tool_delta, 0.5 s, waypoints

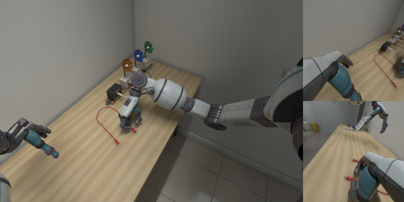R -68 773 551, 21 94 -26, -77 0 -63, 12, tips 24 35 133, 26 81 135, 9 54 93. L -371 616 353, 45 88 13, 61 -20 -77, 119, tips 22 14 152, 30 -130 154, 6 -130 154. Base. Camera 795, 3 72 69, 100 -4 0

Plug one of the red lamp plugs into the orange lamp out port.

R497503527501500498501t500500500i500500500m500500500 L500500500
